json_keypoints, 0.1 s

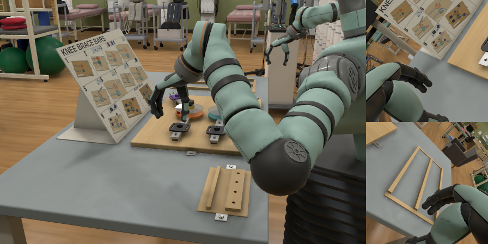R 450 -338 117, 0 0 -100, 98 17 0, 50, tips 13 8 104, 20 70 105, 5 70 105. L 388 424 140, 1 -1 -100, -99 -16 -1, 50, tips 13 -8 105, 20 -71 105, 6 -70 106. Base. Camera -96 1025 432, 56 -74 -37, -80 -60 -1
{"right": {"points": [450.0, -337.9, 237.2, 415.7, -343.8, 117.2, 484.2, -331.7, 117.1], "thumb": [12.6, 8.1, 104.5], "index": [19.8, 70.2, 105.2], "middle": [5.1, 70.4, 105.3]}, "left": {"points": [387.4, 424.9, 260.3, 353.8, 417.8, 140.1, 422.9, 429.3, 140.5], "thumb": [12.9, -7.9, 104.7], "index": [19.9, -70.7, 105.4], "middle": [5.6, -70.4, 105.5]}, "base": [0.0, 0.0, 0.000]}

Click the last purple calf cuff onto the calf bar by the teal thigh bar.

{"right": {"points": [450.3, -338.1, 237.1, 415.9, -344.0, 117.1, 484.6, -331.9, 117.1], "thumb": [12.7, 7.8, 104.5], "index": [19.8, 70.1, 105.1], "middle": [5.1, 70.5, 105.3]}, "left": {"points": [373.4, 443.5, 264.8, 338.7, 434.7, 145.0, 406.8, 452.2, 144.6], "thumb": [13.0, -7.7, 104.7], "index": [19.9, -70.9, 105.4], "middle": [5.6, -70.5, 105.5]}}
